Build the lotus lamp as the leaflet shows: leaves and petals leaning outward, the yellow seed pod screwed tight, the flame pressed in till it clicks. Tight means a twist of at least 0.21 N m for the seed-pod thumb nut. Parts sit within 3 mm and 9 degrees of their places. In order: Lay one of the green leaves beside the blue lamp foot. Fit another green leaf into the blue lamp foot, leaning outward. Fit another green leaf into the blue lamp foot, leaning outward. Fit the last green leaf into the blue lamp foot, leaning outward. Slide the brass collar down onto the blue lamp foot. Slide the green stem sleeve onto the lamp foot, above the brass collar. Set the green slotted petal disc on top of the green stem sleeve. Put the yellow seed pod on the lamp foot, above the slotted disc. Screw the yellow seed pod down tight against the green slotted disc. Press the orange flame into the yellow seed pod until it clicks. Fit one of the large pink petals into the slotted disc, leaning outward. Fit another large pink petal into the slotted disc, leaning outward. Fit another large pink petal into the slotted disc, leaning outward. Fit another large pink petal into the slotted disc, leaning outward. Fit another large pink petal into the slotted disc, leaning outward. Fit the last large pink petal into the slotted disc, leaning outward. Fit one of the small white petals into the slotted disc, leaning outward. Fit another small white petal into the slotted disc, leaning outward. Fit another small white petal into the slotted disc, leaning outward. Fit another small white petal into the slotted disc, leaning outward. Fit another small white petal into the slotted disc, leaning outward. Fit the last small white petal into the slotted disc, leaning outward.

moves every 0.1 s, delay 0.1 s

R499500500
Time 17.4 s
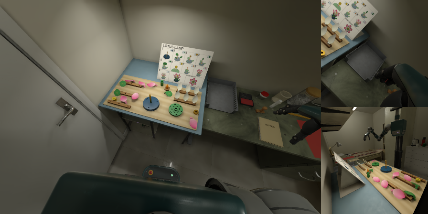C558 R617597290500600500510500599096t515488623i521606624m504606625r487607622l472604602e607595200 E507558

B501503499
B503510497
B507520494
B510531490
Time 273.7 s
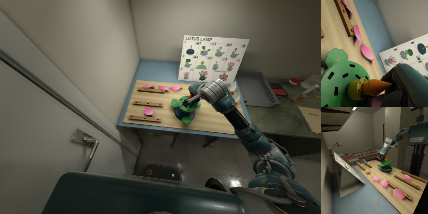C558 R547624341527596508464502593006t515530624i516558625m507544567r490541560l478540554e597609261 E507558

Rt500499500i500502500
Rt500498500i500503500
Rt500497499i499504500
Rt500494500i499512501m500499503r500500502l500500502
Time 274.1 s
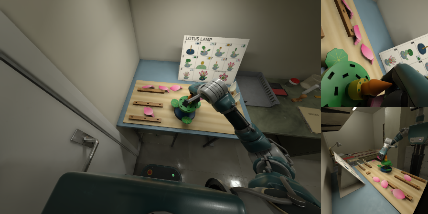C558 R547624341527596508464502593008t515529624i516559625m507544566r490541559l478540554e597609261 E507558

R498501499t500496500i499513501m500499505l500500503
Ri499514501m499500505l500500503
Ri499511500m499500504r500500502
Rl500500502
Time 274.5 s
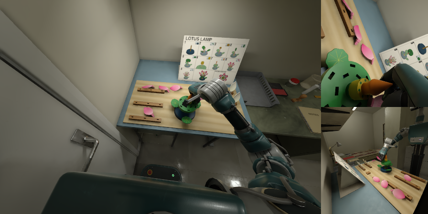C558 R547624341527596508464502593017t515524624i515568625m507544571r490541561l478540556e597609261 E507558

R499501499m500500502r500500502
R498499498t500501500i500503501r500500502
R496495498i500501501m500500501r500500502l501500501
R497487497500502501500i500499501r500500502
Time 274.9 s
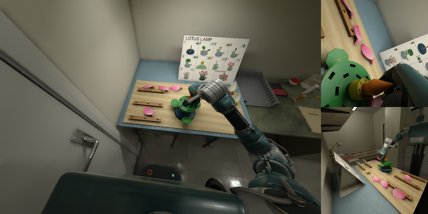C558 R547624340527596508464502593020t515524624i514575625m506544574r490541564l478540558e597609261 E507558

R500476493499505503500i500495500
R511470489498510506500i500494500r500499501l500499501
R525469486498516510500
R538475482498520513500
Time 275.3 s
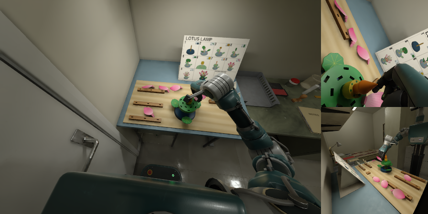C558 R548615338523597505471502596018t515525624i515572626m506543574r490541565l479540559e597607263 E507558

R548483478499522515500
R554491476500524515500
R556495475501524515500e517496445
R556498474502524515500e507502444
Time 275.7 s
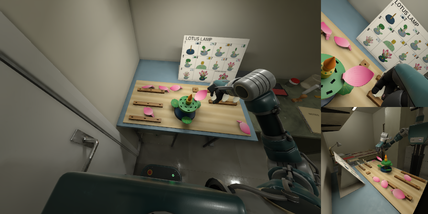C558 R567608329502600499502501600017t515525624i515570626m506543574r490540566l478539560e606604249 E507558

R556499474503524514500e497509446
R557500474505524513500e487516453
R557500474506524513500
R554504474507524513500
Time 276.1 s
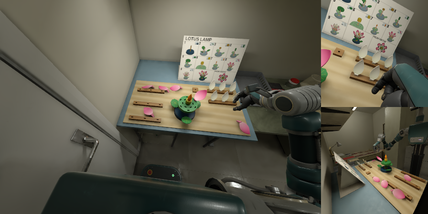C558 R590607319481598507537500593017t515525624i515570626m506543574r490540566l478539560e605607227 E507558

R550510475509524512500
R543522477510524511500
R535535481510524510500
R525546484511524509500
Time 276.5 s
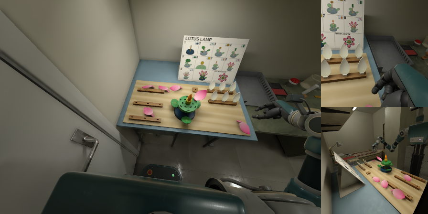C558 R612611310468590529567500575017t515525624i515570626m506543574r490540566l478539560e592618214 E507558

R518553487512523508500
R512551490510519506500
R508544494507514504500
R505532497505509502500
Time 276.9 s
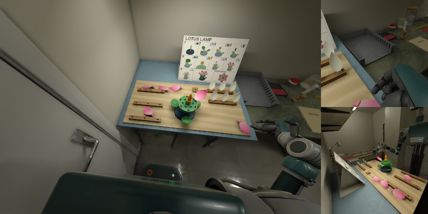C558 R622631305470580552587500549017t515525624i515570626m506543574r490540566l478539560e569630208 E507558

R501520499503505501500
R499509500
hold
R499500500
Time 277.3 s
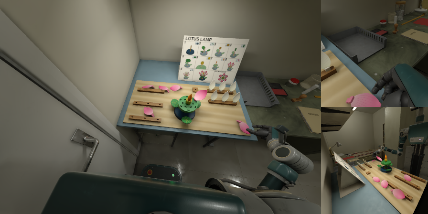C558 R624640305473576559591500542017t515525624i515570626m506543574r490540566l478539560e561632208 E507558

hold
hold
R497501506
R494504513500500499500
R491508520
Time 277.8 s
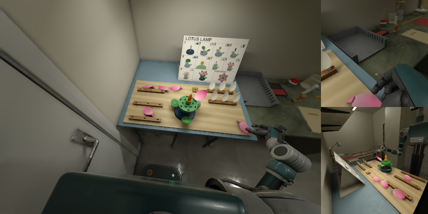C558 R623641306473576559591500542017t515525624i515570626m506543574r490540566l478539560e561633209 E507558

R490511523
R491512521e500502509
R493512515e506498500
R496508507e505498497
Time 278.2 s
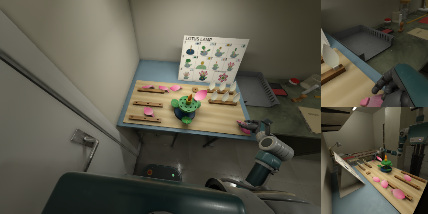C558 R620646315474577559591499542017t515525624i515570626m506543574r490540566l478539560e560634214 E507558

R497505503e501500499
hold
hold
hold
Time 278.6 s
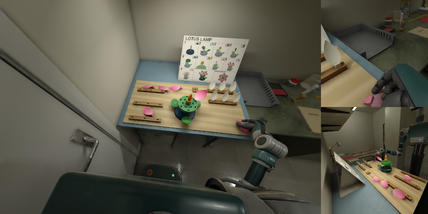C558 R619648317474577559591499542017t515525624i515570626m506543574r490540566l478539560e561634213 E507558

hold
Rt500502500i500496500
Rt500504500i500494500
R500499500i500493500
Rt500504500i501493500
Rt500504500i501493500
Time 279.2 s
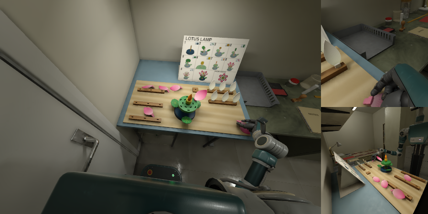C558 R619648317474577559591499542010t515528624i515563626m506543574r490540566l478539560e561634214 E507558

Rt500504500i501493499
Rt500499500i500497499
Rt500505499i501494498m500500499l501500499
Rt501510497i502491497m500500497r500500497l501500497
